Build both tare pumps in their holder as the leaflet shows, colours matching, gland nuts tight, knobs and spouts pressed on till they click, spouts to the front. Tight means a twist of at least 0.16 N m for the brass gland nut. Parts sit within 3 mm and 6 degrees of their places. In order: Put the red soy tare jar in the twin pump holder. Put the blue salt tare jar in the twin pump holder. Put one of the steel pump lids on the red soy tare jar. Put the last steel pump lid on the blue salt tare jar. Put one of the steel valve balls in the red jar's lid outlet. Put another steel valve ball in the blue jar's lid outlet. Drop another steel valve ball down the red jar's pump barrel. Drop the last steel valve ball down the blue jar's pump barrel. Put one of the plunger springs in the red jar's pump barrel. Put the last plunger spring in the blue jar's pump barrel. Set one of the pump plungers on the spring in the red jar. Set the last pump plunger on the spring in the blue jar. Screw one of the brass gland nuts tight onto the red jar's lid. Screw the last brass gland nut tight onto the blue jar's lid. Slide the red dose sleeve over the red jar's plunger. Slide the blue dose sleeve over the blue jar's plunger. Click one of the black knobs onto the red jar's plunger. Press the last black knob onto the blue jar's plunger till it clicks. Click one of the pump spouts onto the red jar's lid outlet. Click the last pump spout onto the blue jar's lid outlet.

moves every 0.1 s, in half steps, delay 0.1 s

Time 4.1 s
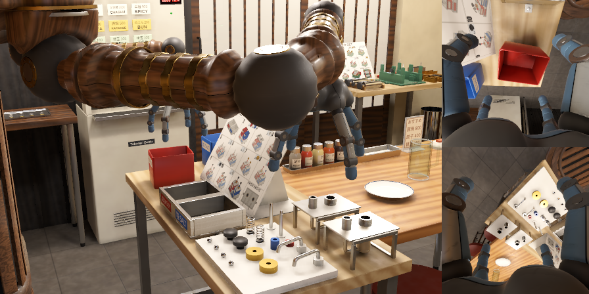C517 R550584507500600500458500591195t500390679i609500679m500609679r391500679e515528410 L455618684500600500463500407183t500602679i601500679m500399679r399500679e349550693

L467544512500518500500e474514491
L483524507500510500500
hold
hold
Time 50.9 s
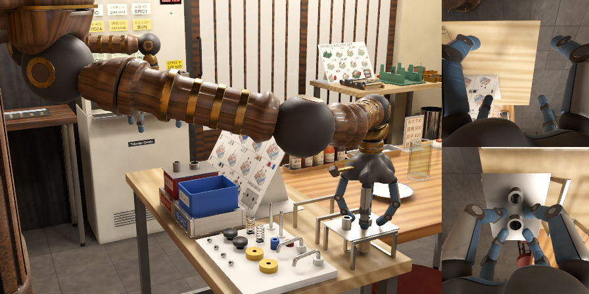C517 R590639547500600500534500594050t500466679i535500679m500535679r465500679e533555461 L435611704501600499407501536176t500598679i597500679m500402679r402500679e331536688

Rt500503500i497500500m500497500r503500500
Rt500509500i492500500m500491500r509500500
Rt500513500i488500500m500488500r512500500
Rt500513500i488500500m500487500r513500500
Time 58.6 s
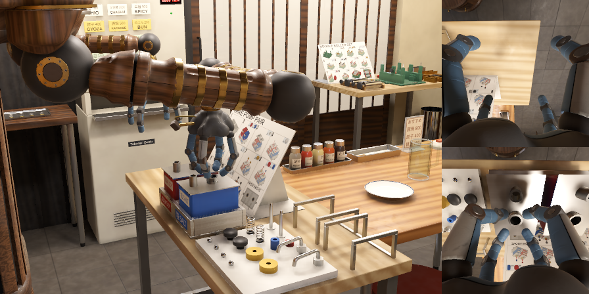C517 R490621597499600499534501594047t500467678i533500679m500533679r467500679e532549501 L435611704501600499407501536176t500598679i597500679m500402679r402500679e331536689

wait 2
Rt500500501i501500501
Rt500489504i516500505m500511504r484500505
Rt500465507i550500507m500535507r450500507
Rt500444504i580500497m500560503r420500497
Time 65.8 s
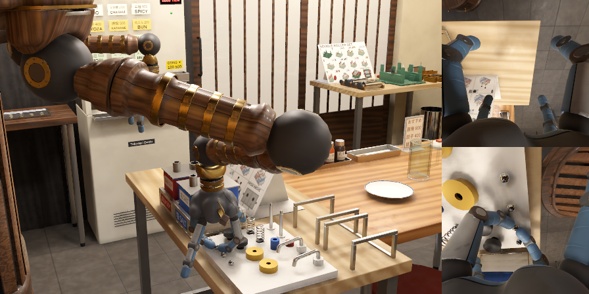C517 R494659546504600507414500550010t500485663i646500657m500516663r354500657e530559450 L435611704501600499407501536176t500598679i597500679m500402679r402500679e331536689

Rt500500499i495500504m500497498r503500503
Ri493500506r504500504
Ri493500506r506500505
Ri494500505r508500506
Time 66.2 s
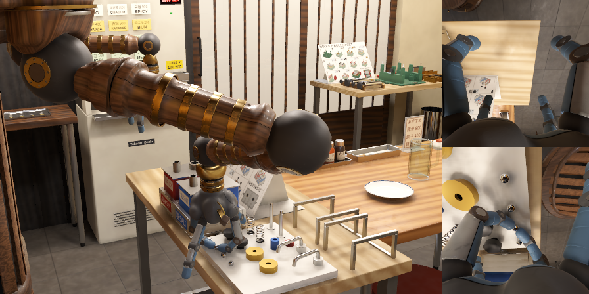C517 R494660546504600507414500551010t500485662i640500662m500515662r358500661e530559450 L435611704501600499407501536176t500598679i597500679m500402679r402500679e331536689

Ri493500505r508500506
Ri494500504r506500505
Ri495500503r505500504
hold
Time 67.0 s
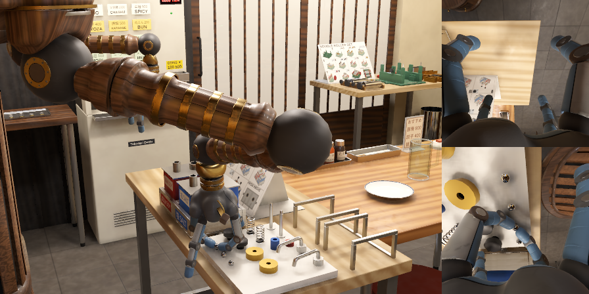C517 R494657546504600507414500551010t500485662i632500668m500515662r368500668e530557449 L435611704501600499407501536176t500598679i597500679m500402679r402500679e331536689

R498440501
R493420507498500501500
R491406518
R485404535497500502500e520450547
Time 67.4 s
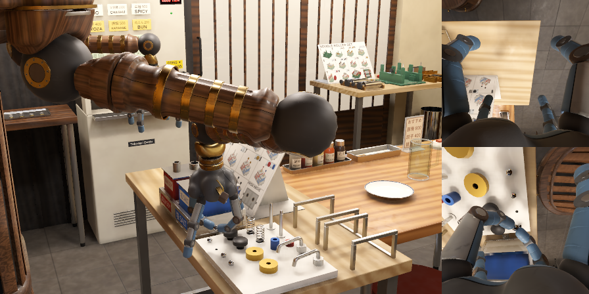C517 R492637549504600506414500551010t500485662i632500668m500515662r368500668e532549451 L435611704501600499407501536176t500598679i597500679m500402679r402500679e331536689

R479412551e520456569
R473426567e518466587
R468438577498500501500e514476602
R463450585497500502500e509484613
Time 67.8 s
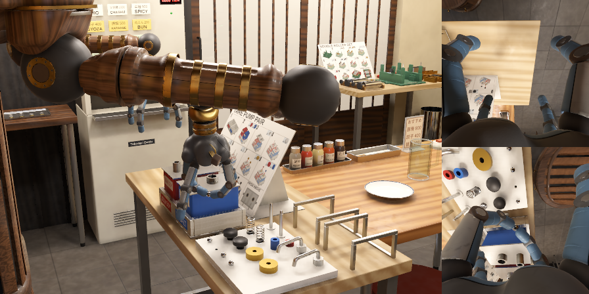C517 R487623562503600505414500551010t500485662i632500668m500515662r368500668e536541469 L435611704501600499407501536176t500598679i597500679m500402679r402500679e331536689

R461462589e501490615
R461472592498500501500e494496615
R460480595e486498615
R460488595499500503500e480500613
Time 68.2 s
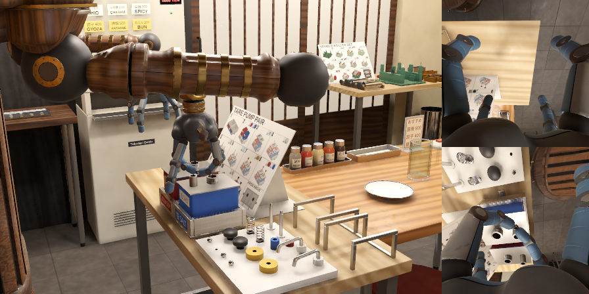C517 R479617583502600502414501551010t500485662i632500668m500515662r368500668e535539495 L435611704501600499407501536176t500598679i597500679m500402679r402500679e331536689

R460492595e475502606
R459496596501498502500e468504606
R457500594500498500500e465506601
R459506593500500500500e460508597
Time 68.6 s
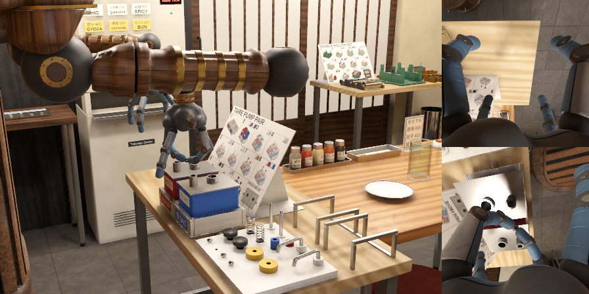C517 R470616604501600500414500550010t500485662i632500668m500515662r368500668e528539518 L435611704501600499407501536176t500598679i597500679m500402679r402500679e331536689

R461508592t500502499m500499500e457512590
R466508578501500502500e458512577
R474508558e466508557
R489504529
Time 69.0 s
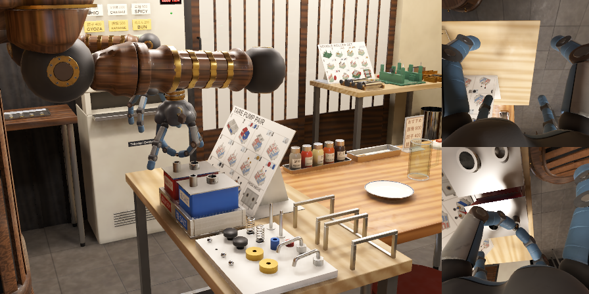C517 R462618622500600499414500550010t500485662i632500668m500515663r368500668e519540535 L435611704501600499407501536176t500598679i597500679m500402679r402500679e331536689

R496500505
hold
hold
R501510497m500497498
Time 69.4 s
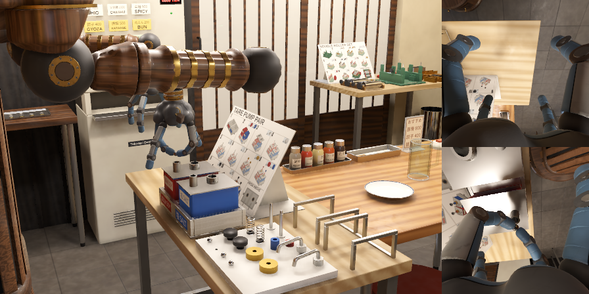C517 R462618623500600500414500550010t500485662i632500668m500515663r368500668e519541536 L435611703501600499407501536176t500598679i597500679m500402679r402500679e331536689

R502522499
R502524499
R501518497m500498499
R499508496t500501500m500499500
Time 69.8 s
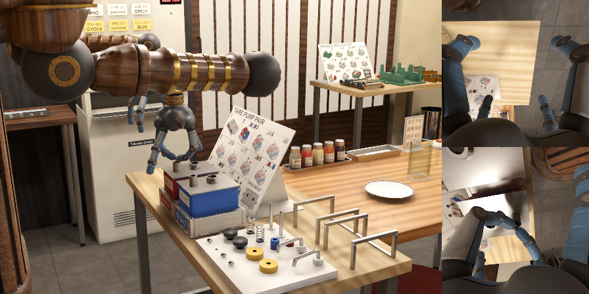C517 R462623623500600500414500550010t500485662i632500668m500515663r368500668e519544536 L435611704501600499407501536176t500598679i597500679m500402679r402500679e331536689

Rt500499500m500501500
R498498497t500498500m500502500
Rt500498500m500502500
Rt500497500i503500498m500503500r497500498
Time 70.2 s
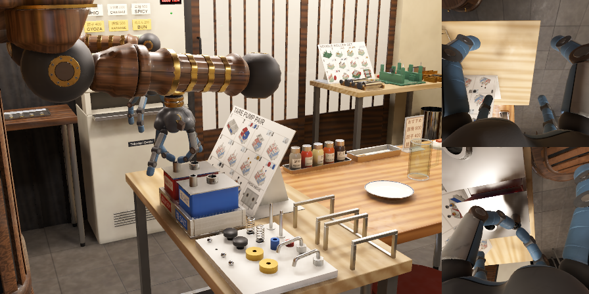C517 R462624623500600500414500550013t500484662i632500668m500517663r368500668e519544535 L435611704501600499407501536176t500598679i597500679m500402679r402500679e331536689

Ri509500494r492500494
Ri510500493m500502500r490500492
Ri509500493r491500492
Ri506500495r493500495
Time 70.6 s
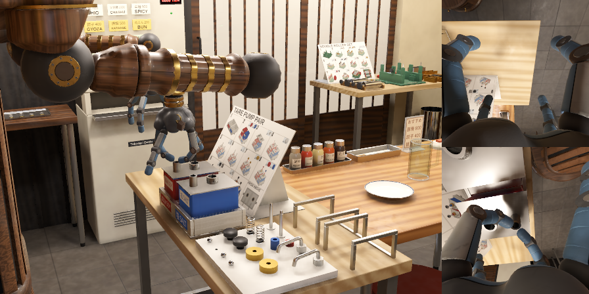C517 R462624623500600500414500550018t500481662i641500661m500519663r359500661e519544535 L435611704501600499407501536176t500598679i597500679m500402679r402500679e331536689

Rt500499501
Ri503500498r497500498
hold
R499494496500502500500t500497500m500503500
R503472491500508500500
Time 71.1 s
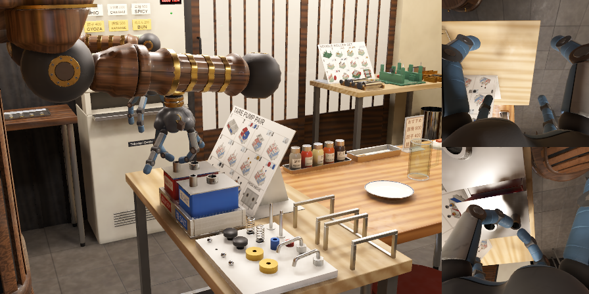C517 R462623623500600500414500551019t500480663i646500657m500519663r354500657e519544535 L435611704501600499407501536176t500598679i597500679m500402679r402500679e331536689

R507450478499516498500m500502500e509472492
R518450452499524498500e522472468
R527462426499530498500e536480439
R534478412499534498500e539492425
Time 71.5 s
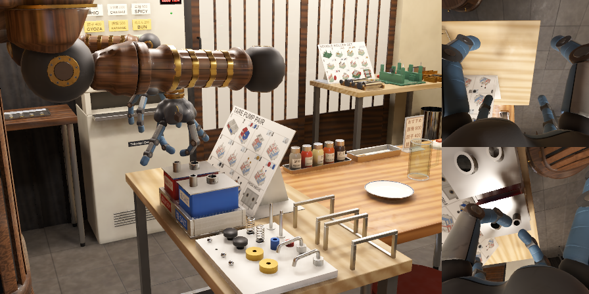C517 R465615616501600500422501563024t500478663i646500658m500522663r354500657e524538527 L435611704501600499407502536176t500598679i597500679m500402679r402500679e331536689

R536490408499536498500e535496423
R534502407499534498500e533504417
R534508407499534498500e529506415
R535512409497534499500
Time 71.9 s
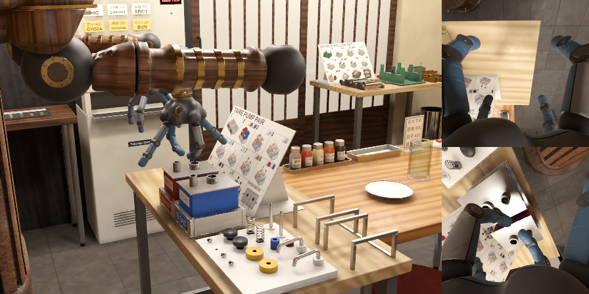C517 R473613596502600500441501581024t500478663i646500658m500522663r354500658e532538508 L435611704501600499407501536176t500598679i597500679m500402679r402500679e331536689

R535516409497534499500
R535520409499536498500
R535522409499536498500e512510410
R533526410499534498500e507506411
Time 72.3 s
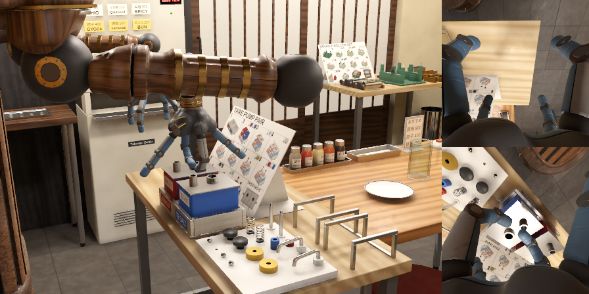C517 R481617577503600499465502594024t500478663i646500658m500522663r354500658e536541487 L435611704501600499407502536176t500598679i597500679m500402679r402500679e331536689

R534528412498534497500
R533532413499534498500
R532534415499534498500
R532536415501534497500
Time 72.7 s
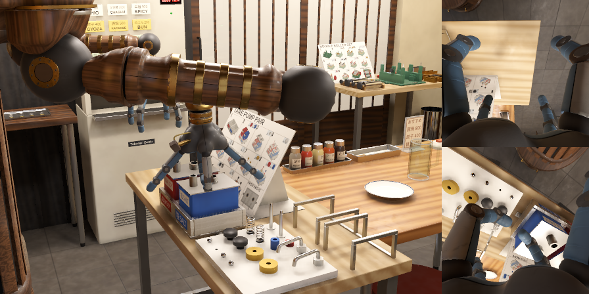C517 R489624558504600498491502600024t500478663i646500658m500522663r354500658e535545465 L435611704501600499407502536176t500598679i597500679m500402679r402500679e331536689

R530540417501534497500e482518406
R532546418501534497500e477518412
R531550421501534497500e472522415
R529554425501534497500
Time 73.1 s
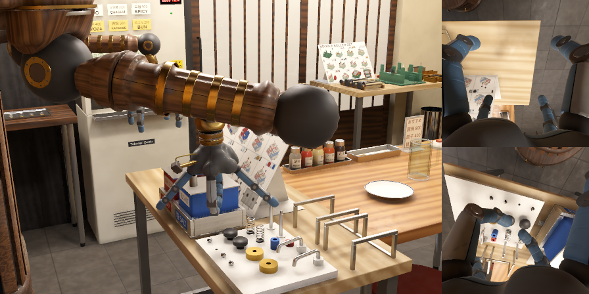C517 R496634540506600498517501598024t500478663i646500658m500522663r354500658e530550443 L435611704501600499407502536176t500598679i597500679m500402679r402500679e331536689

R525556430501534497500
R520554443501530497500
R515544458501522497500
R509524477499512498500
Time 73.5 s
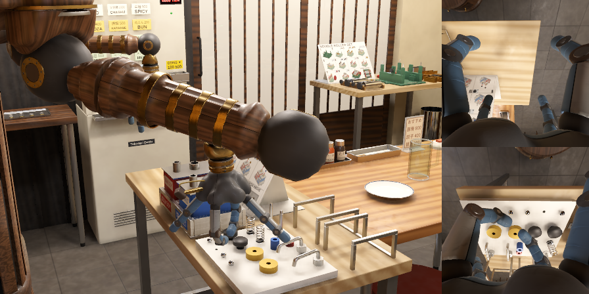C517 R502646527507600497540500592024t500478663i646500658m500522663r354500658e523557429 L435611704501600499407502536176t500598679i597500679m500402679r402500679e331536689

hold
R499500498
hold
R498502497
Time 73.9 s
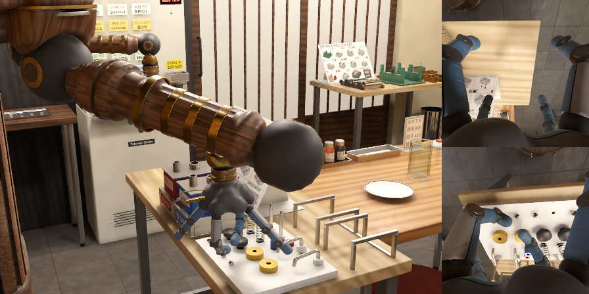C517 R502648525507600496543500590024t500478663i646500658m500522663r354500658e522558428 L435611704501600499407501536176t500598679i597500679m500402679r402500679e331536689

R499520496
R499538496
R498542497
R499538498e498516504
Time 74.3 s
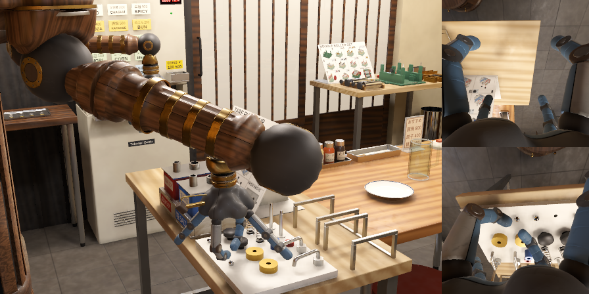C517 R502653525507600496543501590024t500478663i646500658m500522663r354500658e521561429 L435611704501600499407501536176t500598679i597500679m500402679r402500679e331536689

R501530497
R498520497
R499510498
hold
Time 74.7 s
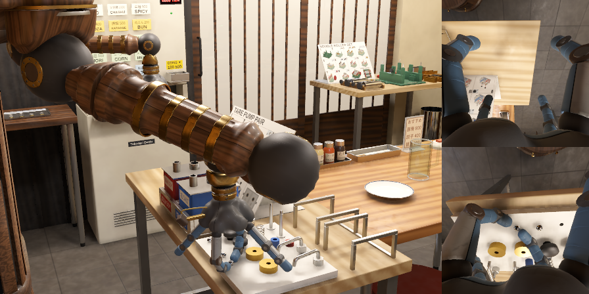C517 R502659525507600496543501590024t500478663i646500658m500521663r354500658e521563429 L435611704501600499407501536176t500598679i597500679m500402679r402500679e331536689

hold
Rt500502500m500498500
Rt500505500m500496500
hold
Rt500499500m500496500
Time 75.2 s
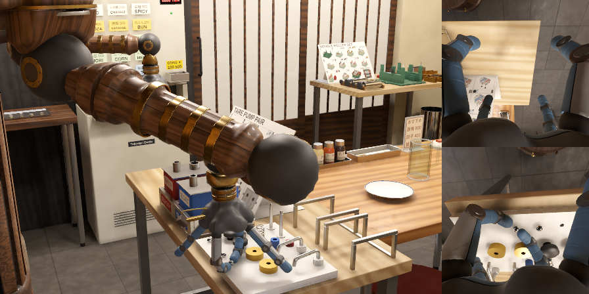C517 R502659524507600496543501590018t500481663i646500658m500518662r354500658e521563429 L435611704501600499407501536176t500598679i597500679m500402679r402500679e331536689

R500500500t500500499m500499499
R500498500t500501499i497500503m500499499r503500503
R499498498t500503499i495500505m500499499r505500505
Ri494500505r506500505
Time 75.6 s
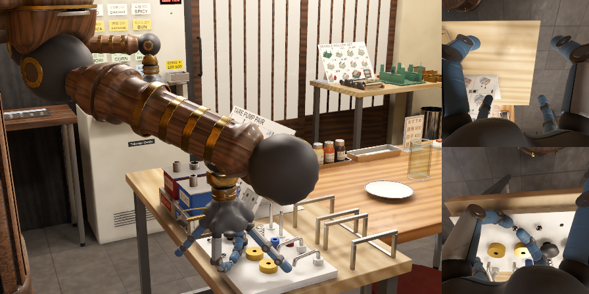C517 R502659525507600496543500590015t500482662i644500660m500516662r356500660e521563429 L435611704501600499407501536176t500598679i597500679m500402679r402500679e331536689

Rt500501501i502500498m500499501r498500498
Rt500503501m500497501
Rt500503501m500497501
Rt500504501m500496501
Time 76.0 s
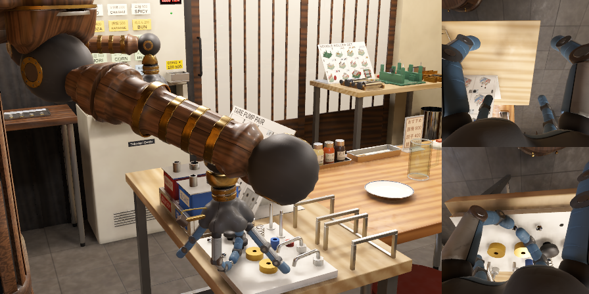C517 R502659525507600496543500590010t500484663i642500661m500515663r358500661e521563429 L435611704501600499407501536176t500598679i597500679m500402679r402500679e331536689

Rt500500499i503500497m500498498
Rt500501498i499500500m500497497r500499500
Ri498500502r502500502
R499496498t500503499i498500501r503500502
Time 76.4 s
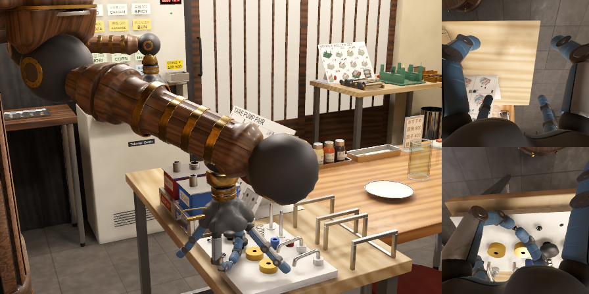C517 R502659525507600496543500590010t500484662i639500664m500514662r358500662e521563429 L435611704501600499407501536176t500598679i597500679m500402679r402500679e331536689

R499486498i499500500m500497499r503500502
R499472498
R497456502r505500504
R493440512501500502500m500496498r506500504
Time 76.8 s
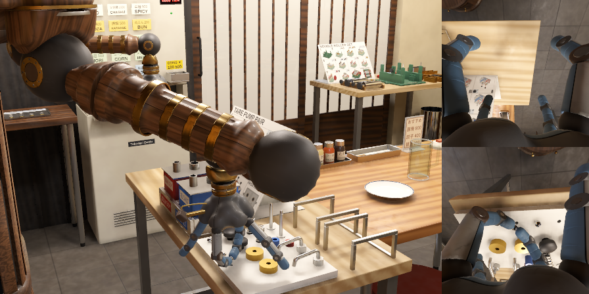C517 R502653525507600496543500590009t500485663i633500668m500514663r362500664e522561429 L435611704501600499407501536176t500598679i597500679m500402679r402500679e331536689

R486428533
R478422553501500502500e533476560
R471428571502500503500r501500501e536482582
R468436582e535490595
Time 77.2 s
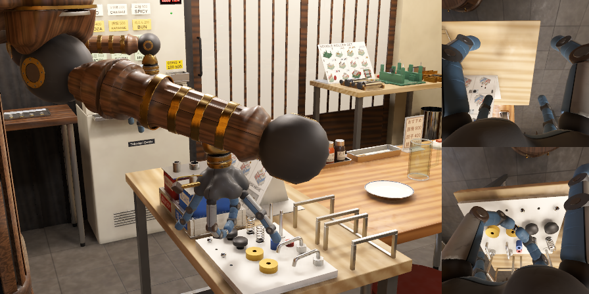C517 R498637536506600498543500590009t500485663i632500669m500514663r367500668e528556440 L435611704501600499407501536176t500598679i597500679m500402679r402500679e331536689

R466444586501500504500e530496605
R464452590e526496610
R462458591e521496614
R462460593502500503500e513498612
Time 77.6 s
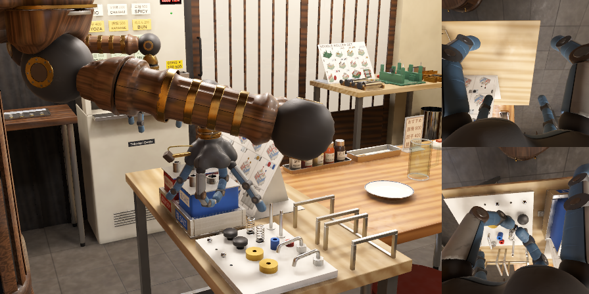C517 R490627556504600498543501590009t500485663i632500669m500514663r368500668e533555464 L435611704501600499407501536176t500598679i597500679m500402679r402500679e331536689

R462464593e508496608
R462468593504498502500e501494608
R461474596504498502500e494496608
R462478593504500502500e487498605
